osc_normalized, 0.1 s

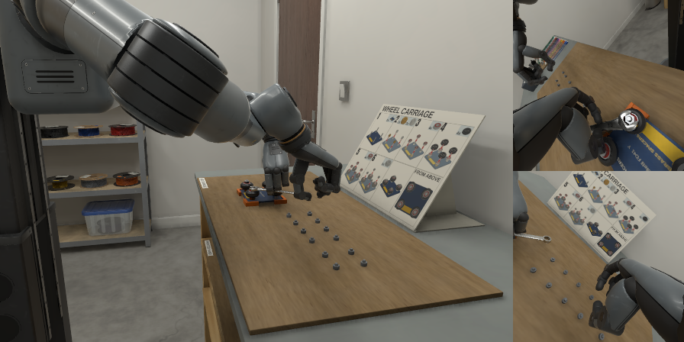R 510 -110 998, 0 0 -100, 98 19 0, 8, tips 17 29 108, 25 64 109, 6 43 75, -13 40 66. L 479 129 946, 12 15 -98, 15 97 17, 1, tips 15 -32 108, 25 -55 109, 6 -44 67, -13 -42 60. Base. Camera 243 -835 1243, 19 95 -23, 98 -19 0

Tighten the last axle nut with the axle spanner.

[0.000, 0.000, 0.000, 0.000, 0.000, 0.000, 0.82, 0.000, 0.000, 0.000, 0.000, 0.000, 0.000, 0.000, 0.000, 0.000, 0.000, 0.000, 0.000, -0.008, -0.007, 0.002, 0.000, -0.001, -0.041, 1.00, 0.000, 0.000, 0.000, 0.000, 0.000, 0.000, 0.000, 0.000, 0.000, 0.000, 0.000, 0.000, 0.000, 0.000, 0.000]
